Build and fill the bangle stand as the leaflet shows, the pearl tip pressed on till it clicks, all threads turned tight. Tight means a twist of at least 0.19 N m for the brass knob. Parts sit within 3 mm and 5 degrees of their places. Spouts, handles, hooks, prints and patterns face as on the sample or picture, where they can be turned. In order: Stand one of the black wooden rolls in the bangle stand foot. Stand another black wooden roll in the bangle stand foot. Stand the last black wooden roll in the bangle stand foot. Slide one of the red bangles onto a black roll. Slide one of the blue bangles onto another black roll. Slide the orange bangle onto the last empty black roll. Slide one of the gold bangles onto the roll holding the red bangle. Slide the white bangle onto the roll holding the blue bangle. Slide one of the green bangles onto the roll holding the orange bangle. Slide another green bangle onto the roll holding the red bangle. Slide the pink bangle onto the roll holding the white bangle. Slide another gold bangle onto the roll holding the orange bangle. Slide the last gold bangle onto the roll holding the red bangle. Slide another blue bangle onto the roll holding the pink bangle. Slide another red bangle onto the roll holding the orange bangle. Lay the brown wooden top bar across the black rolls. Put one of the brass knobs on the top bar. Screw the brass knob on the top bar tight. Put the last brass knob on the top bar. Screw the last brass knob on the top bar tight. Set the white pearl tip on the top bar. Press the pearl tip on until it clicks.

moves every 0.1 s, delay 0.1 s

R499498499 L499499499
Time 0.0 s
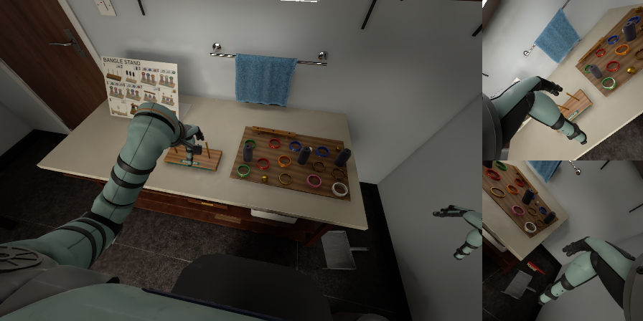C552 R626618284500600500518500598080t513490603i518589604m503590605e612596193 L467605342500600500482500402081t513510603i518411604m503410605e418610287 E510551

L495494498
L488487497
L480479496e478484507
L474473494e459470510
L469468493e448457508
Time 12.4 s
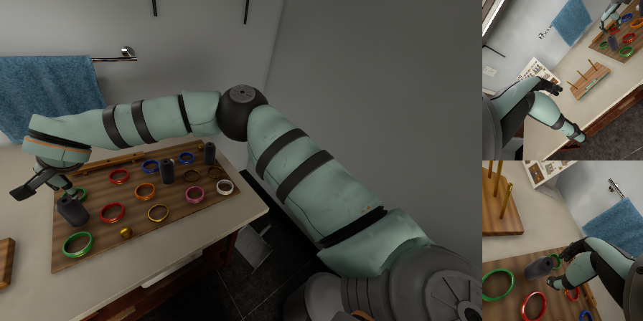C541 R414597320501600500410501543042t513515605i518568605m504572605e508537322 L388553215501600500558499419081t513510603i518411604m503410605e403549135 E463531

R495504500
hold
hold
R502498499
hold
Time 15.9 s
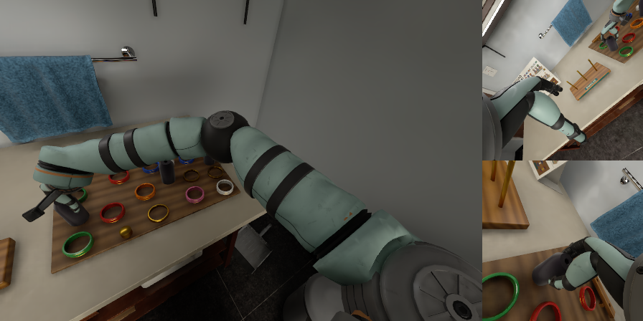C541 R410611320500600500410500543036t512516604i518566605m503563604e503547319 L388553215501600500558499419081t513510603i518411604m503410605e403549135 E463531

R502484500
R507477505501501500500
R513473510501502500500
R520472517500503500500
R526471523499503500500
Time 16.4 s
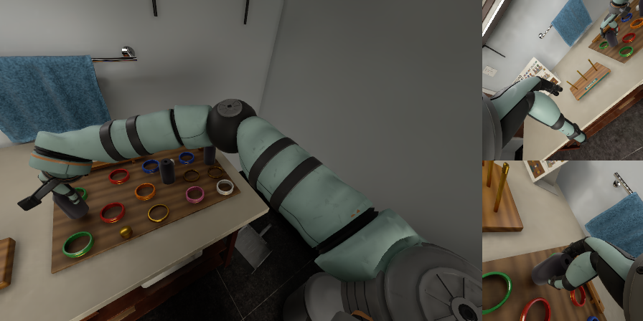C541 R413603322500600501411499545036t512516604i518566605m504563605e506541321 L388553215501600500558499419081t513510603i518411604m503410605e403549135 E463531

R529470526500504500500
R531470527500504500500e528486513
R531471527500504500500e531489512
R531471528500504500500
R530473527500504500500
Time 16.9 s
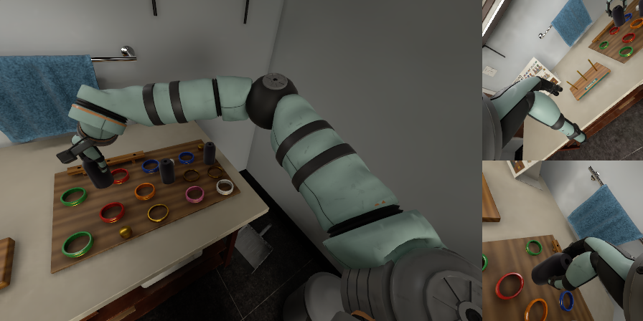C541 R428587336499600501414499551036t512516604i518566605m504563605e523531329 L388552215501600500558499419081t513510603i518411604m503410605e403549135 E463531

R528476525500504500500
R525480522500503499500
R520485518500502499500
R515492513
R511498508500501500500
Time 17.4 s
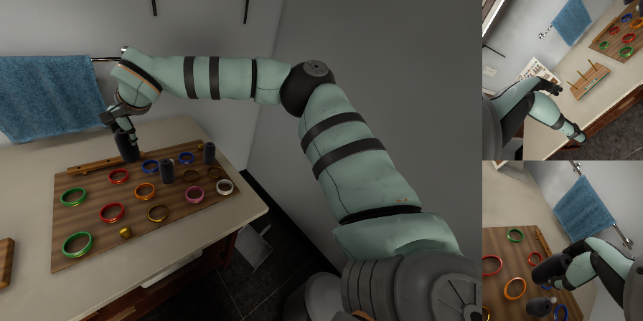C541 R442576349500600501417499556036t512516604i518566605m504563605e536526331 L388552215501600500558499419081t513510603i518411604m503410605e402549135 E463531

R506499504
hold
hold
hold
hold
B500501501
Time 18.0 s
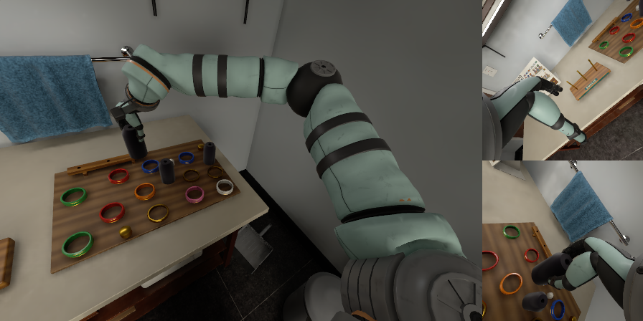C541 R444576351500600501418500557036t512516604i518566605m504563605e538526332 L388552215501600500558499419081t513510603i518411604m503410605e403549135 E463531

B500505508
B501514521
B501524535
B501533548
L496501495501500500500 B501540559
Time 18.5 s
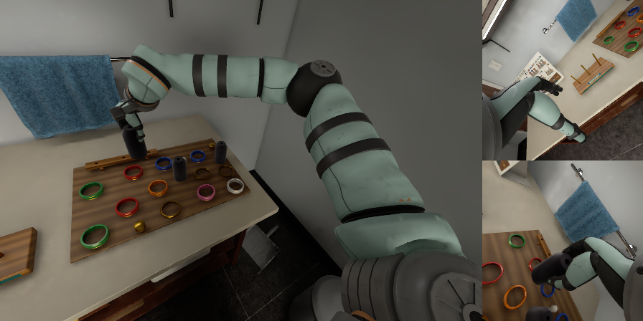C541 R444576351499600500418499557036t512516604i518566605m504563605e536526330 L387552215500600499558499419081t513510603i518411604m503410605e401549133 E463531

B501545566
B501548570
B500548570
B500546567
R503498499 B501541561
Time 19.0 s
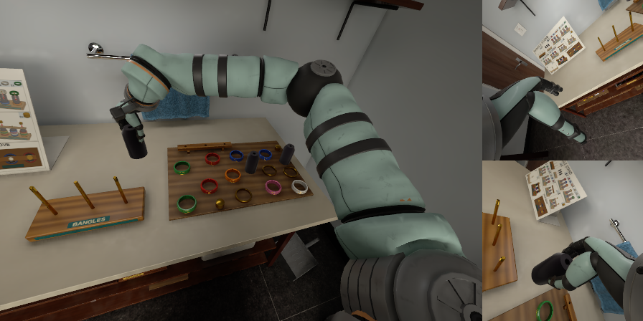C541 R445576351500600500418500557036t512516604i518566605m504563605e539526331 L388553215500600500558500419081t513510603i518411604m503410605e403550134 E463531

B501535552
B501527540
B501518526
B500508512
hold
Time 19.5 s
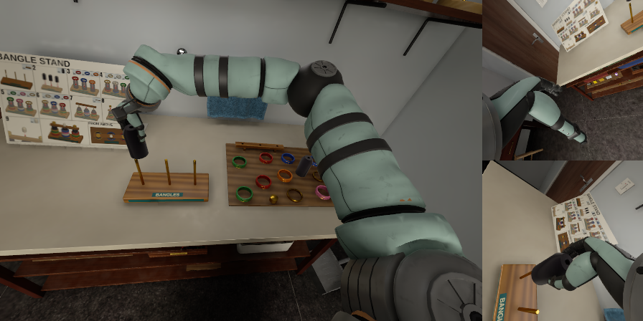C541 R445576352500600501418500557036t512516604i518566605m504563605e540526333 L389553216500600500558500419081t513510603i518411604m503410605e404549136 E463531

hold
hold
hold
hold
hold
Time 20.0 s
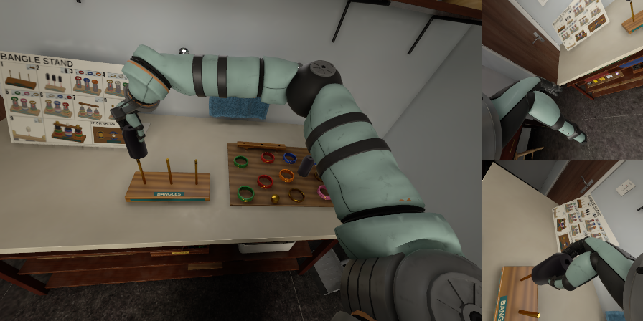C541 R444576351500600500418500557036t512516604i518566605m504563605e538526331 L388552215500600500558500419081t513510603i518411604m503410605e402550134 E463531

hold
hold
R499499500
R495498499
R496498499
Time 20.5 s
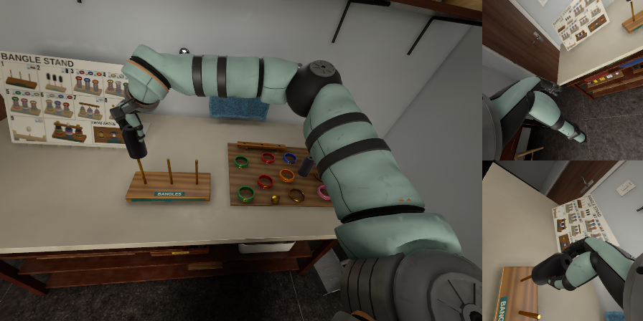C541 R444576352500600501418500557036t512516604i518566605m504563605e537526331 L388552215500600500558500419081t513510603i518411604m503410605e402550134 E463531

hold
hold
hold
hold
hold
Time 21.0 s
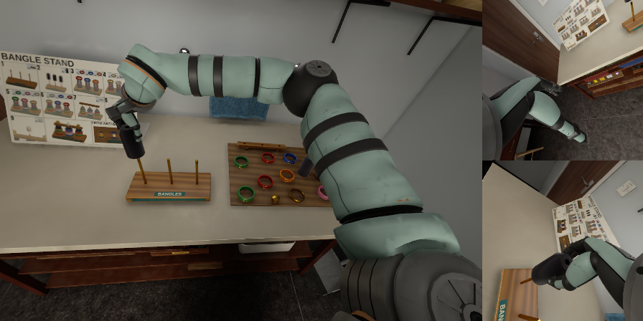C541 R443576351500600501418500557036t512516604i518566605m504563605e536526331 L388552215500600500558500419081t513510603i518411604m503410605e403550135 E463531

hold
R502501499
R503505499
R503506500
R503506500
R503506500
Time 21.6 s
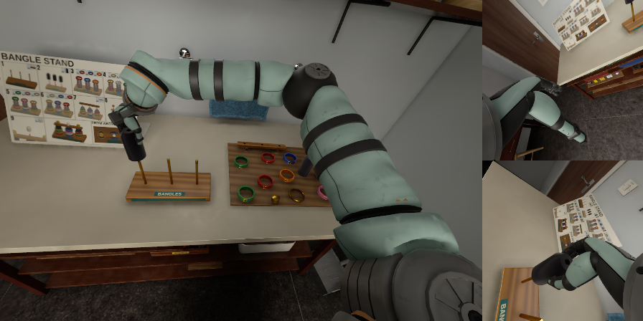C541 R443578351500600501418499557036t512516604i518566605m504563605e537527332 L388552215500600500558500419081t513510603i518411604m503410605e403550135 E463531

R502506500
R502506500
R501506499
R501503499
hold
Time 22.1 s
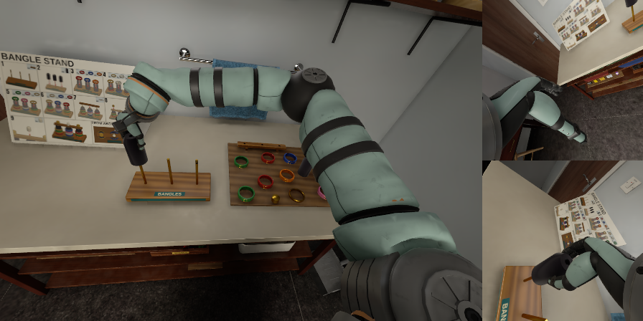C541 R443583351500600501418500557036t512516604i518566605m504563605e537529332 L388552215500600500558500419081t513510603i518411604m503410605e403550135 E463531

hold
R502508499
R501518499
R500528500
R500535500
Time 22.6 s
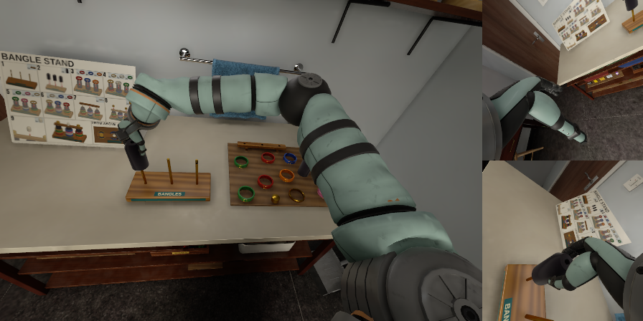C541 R443589351500600501418499557036t512516604i518566605m504563605e536531333 L388552215500600500558500419081t513510603i518411604m503410605e403550135 E463531

R501536499
R500532499
R500524499
R500516499
R501508499
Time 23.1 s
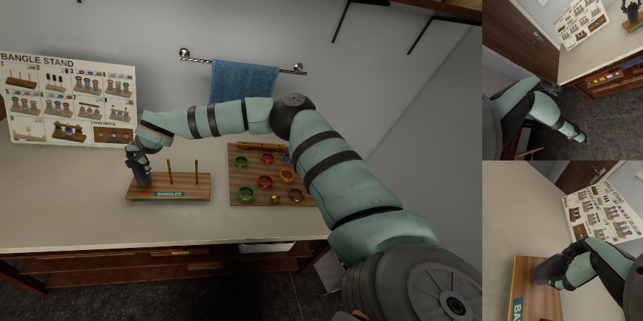C541 R443606351500600501418500557036t511515604i518565605m504563605e534541334 L388552215500600500558500419081t513510603i518411604m503410605e402550135 E463531

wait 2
Rt503519495i500488498m500495498
Rt501507499i500496500m500498500
Rt500499500i500501500m500501500
R502497499t500499500i500501500
R502489499t500499500i500502500m500502500
R502478500t500498500i500502500m500503500
R504468500500501500500t501494500i500506500m500506500
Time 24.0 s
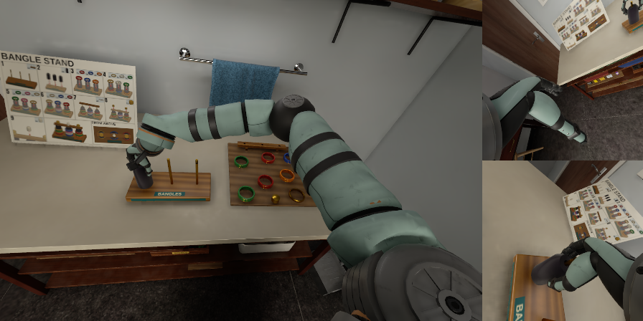C541 R443606351500600501418499557040t511512604i518567605m503565605e535541334 L388552215500600500558500419081t513510603i518411604m503410605e403549134 E463531

R509463501500502500500t501489500i500510500m500510500
R524467505500504500500t501492500i500508500
R539473509500506500500t501495500i500503500
R547480511500508500500t501499500
R550484512499508500500
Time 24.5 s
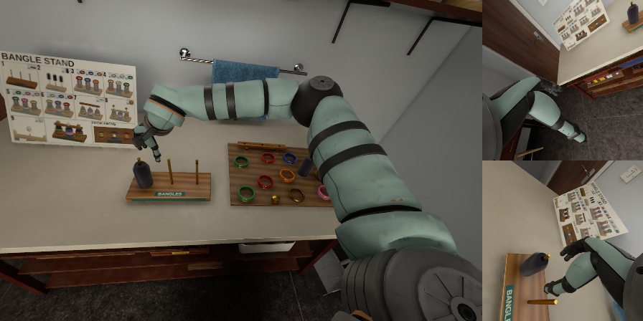C541 R453589354500600501421499562059t512503605i518576605m503575605e545531334 L388553215500600500558500419081t513510603i518411604m503410605e403550135 E463531

R551488512499508500500
R551490512500509499500
R551492512500509499500
R552492512500509499500
R552493511499510499500
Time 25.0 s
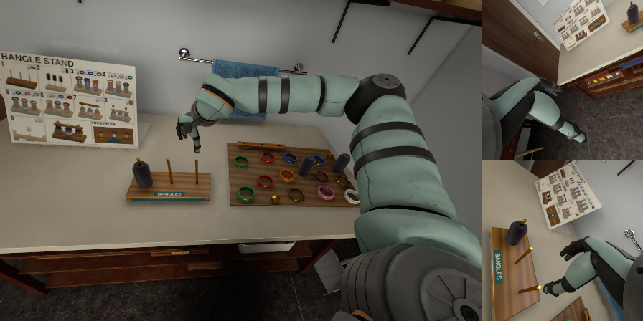C541 R480583360499600501432499574059t513503605i518575605m503575605e569527330 L388552215500600500558500419081t513510603i518411604m503410605e402550135 E463531

R551494511499510500500
R551495512500510500500
R551496512500510499500
R551497511500509499500
R551499511500509499500
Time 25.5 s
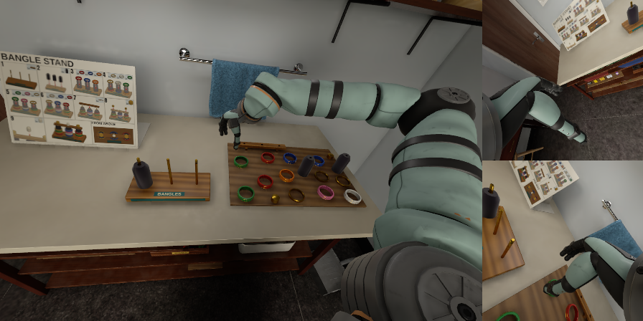C541 R508581366499600501447499585059t513503605i518575605m503575605e590526321 L388552215500600500558500419081t513510603i518411604m503410605e402550135 E463531

R551502512500510500500
R550503512500510500500
R550506511500510499500
R550508511500509499500
R550510511500509500500
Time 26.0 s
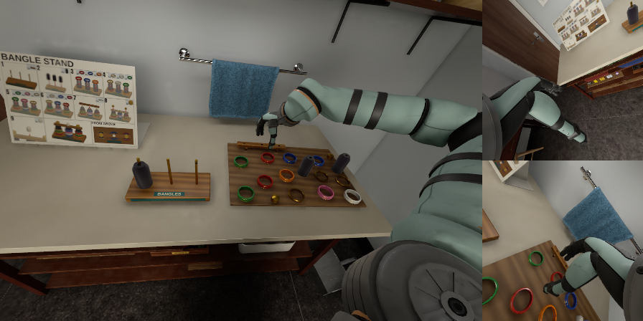C541 R535583373500600501464499593059t513503605i518575605m503575605e604527308 L388552215500600500558500419081t513510603i518411604m503410605e402549135 E463531

R549512511500509500500
R548515510500509500500e509502488
R547515510500508499500e508504490
R545515510500508499500
R542515510500507500500
